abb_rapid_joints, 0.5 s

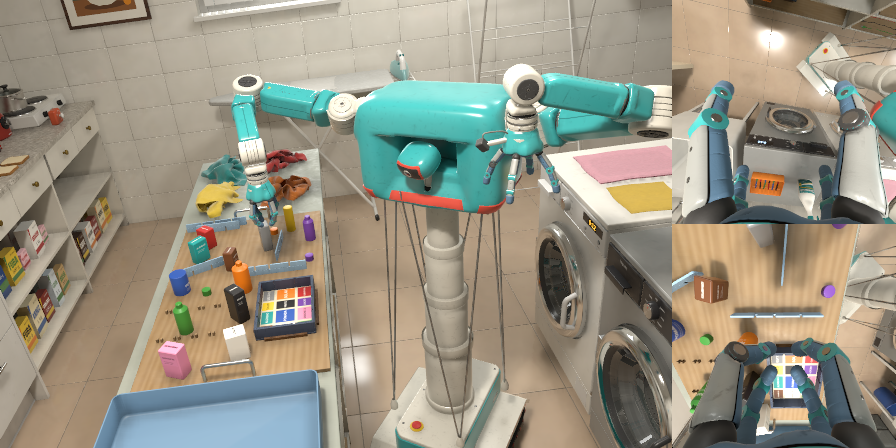R joints 58 100 -68 129 -87 72 144, 320 -412 200, 0 1 -100, 19 98 1, 27, tips 0 -20 123, 20 0 123, 0 20 123, -20 0 123. L joints 88 87 -52 121 -60 106 -30, 328 322 422, 0 0 -100, 0 -100 0, 126, tips 0 73 123, 73 0 123, 0 -73 123, -73 0 123. Torso joints 567. Base. Camera 1483 644 996, -72 -50 -47, -51 85 -12
T_ROB_R: MoveAbsJ [57.6,100.1,-67.9,128.8,-86.6,72.1,143.9], vmax, fine, tool0;
T_ROB_R: g_MoveTo 26.9;
T_ROB_R: Set_thumb [0.0,-20.5,123.0];
T_ROB_R: Set_index [20.3,0.0,123.2];
T_ROB_R: Set_middle [0.0,19.8,123.2];
T_ROB_R: Set_ring [-19.8,0.0,123.2];
T_ROB_L: MoveAbsJ [88.0,87.3,-51.6,120.9,-60.1,106.4,-29.9], vmax, fine, tool0;
T_ROB_L: g_MoveTo 126.1;
T_ROB_L: Set_thumb [0.0,72.7,123.1];
T_ROB_L: Set_index [72.8,0.0,123.1];
T_ROB_L: Set_middle [0.0,-72.8,123.1];
T_ROB_L: Set_ring [-72.8,0.0,123.1];
Set_torso [567.5];
Set_base [0.0,0.0,0.0];

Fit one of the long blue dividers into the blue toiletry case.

T_ROB_R: MoveAbsJ [51.8,98.1,-70.9,124.9,-92.7,65.8,141.6], vmax, fine, tool0;
T_ROB_R: g_MoveTo 27.3;
T_ROB_R: Set_thumb [0.0,-20.0,123.3];
T_ROB_R: Set_index [20.1,0.0,123.7];
T_ROB_R: Set_middle [0.0,20.1,123.7];
T_ROB_R: Set_ring [-20.1,0.0,123.7];
Set_base [1.1,0.1,-0.1];
